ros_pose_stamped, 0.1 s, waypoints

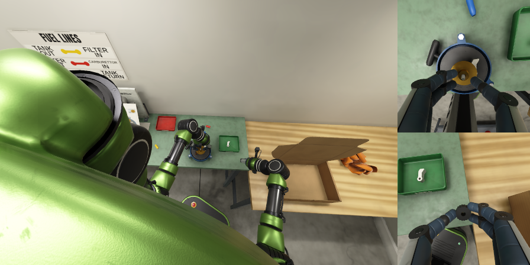R 494 -44 74, 43 18 -88, 46 -89 4, 18, tips 0 -21 145, 12 15 146, -12 14 146. L 400 229 83, -1 2 -100, 37 -93 -3, 24, tips 0 21 146, 12 -20 147, -12 -20 147. Base. Head 33 61. Camera 87 36 954, 40 26 -88, 55 -83 0
right_pose: {position: {x: 0.4944, y: -0.0443, z: 0.0740}, orientation: {x: -0.942, y: -0.233, z: -0.239, w: 0.036}}
right_gripper: {position: 0.0183}
right_thumb: {thumb_x: 0.0000, thumb_y: -0.0206, thumb_z: 0.1449}
right_index: {index_x: 0.0115, index_y: 0.0152, index_z: 0.1462}
right_middle: {middle_x: -0.0115, middle_y: 0.0144, middle_z: 0.1462}
left_pose: {position: {x: 0.3996, y: 0.2294, z: 0.0827}, orientation: {x: -0.982, y: -0.188, z: 0.003, w: 0.013}}
left_gripper: {position: 0.0240}
left_thumb: {thumb_x: 0.0000, thumb_y: 0.0211, thumb_z: 0.1457}
left_index: {index_x: 0.0115, index_y: -0.0199, index_z: 0.1469}
left_middle: {middle_x: -0.0115, middle_y: -0.0203, middle_z: 0.1470}
base: {forward: 0.0000, left: 0.0000, turn_left: 0.000}
head: {pan: 0.584, tilt: 1.073}

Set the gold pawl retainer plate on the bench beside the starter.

right_pose: {position: {x: 0.4942, y: -0.0435, z: 0.0746}, orientation: {x: -0.942, y: -0.236, z: -0.237, w: 0.036}}
right_gripper: {position: 0.0034}
right_thumb: {thumb_x: 0.0000, thumb_y: -0.0100, thumb_z: 0.1416}
right_index: {index_x: 0.0115, index_y: 0.0049, index_z: 0.1424}
right_middle: {middle_x: -0.0115, middle_y: 0.0049, middle_z: 0.1426}
left_pose: {position: {x: 0.3998, y: 0.2291, z: 0.0671}, orientation: {x: -0.982, y: -0.187, z: 0.003, w: 0.015}}
left_gripper: {position: 0.0242}
left_thumb: {thumb_x: 0.0000, thumb_y: 0.0212, thumb_z: 0.1457}
left_index: {index_x: 0.0115, index_y: -0.0201, index_z: 0.1468}
left_middle: {middle_x: -0.0115, middle_y: -0.0204, middle_z: 0.1470}
base: {forward: 0.0001, left: -0.0002, turn_left: -0.001}
head: {pan: 0.572, tilt: 1.072}
